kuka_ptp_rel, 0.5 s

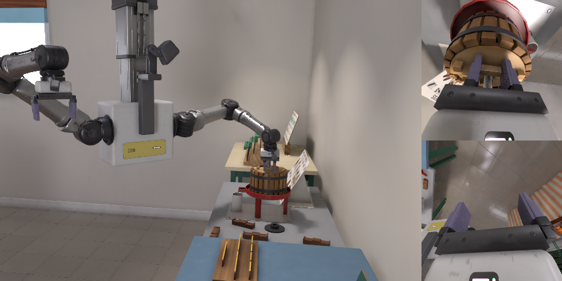R joints -1 125 19 102 129 -97 21, 381 -441 616, 0 0 -100, 0 -100 0, 94. L joints 66 113 -86 112 87 -75 -43, 223 645 269, -9 9 -99, -69 -73 0, 37. Torso joints 386. Base. Camera 1588 -718 749, -80 57 -18, 58 81 2

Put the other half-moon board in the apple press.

R: PTP_REL {A1 -0.05, A2 0.03, A3 0.02, A4 -0.11, A5 -0.02, A6 -0.02, A7 -0.07}
L: PTP_REL {A1 1.50, A2 1.35, A3 -3.94, A4 -2.07, A5 4.86, A6 6.81, A7 -5.33}
L: GRIP(28.0)
